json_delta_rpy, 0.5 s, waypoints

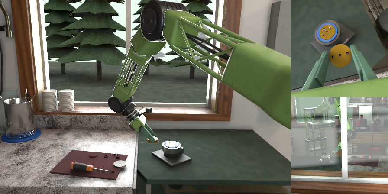R 929 -166 117, -40 -52 -76, -79 61 0, 51. Base. Camera 69 490 581, 80 -56 -24, -57 -82 1

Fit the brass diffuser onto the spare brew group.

{"arm": {"position": {"x": -25.2, "y": -86.3, "z": 9.3}, "rotation": {"roll": 0.0, "pitch": 0.0, "yaw": 31.3}, "grip": 0.39}, "base": {"forward": 0.1, "left": 0.1, "turn_left": 0.0}}
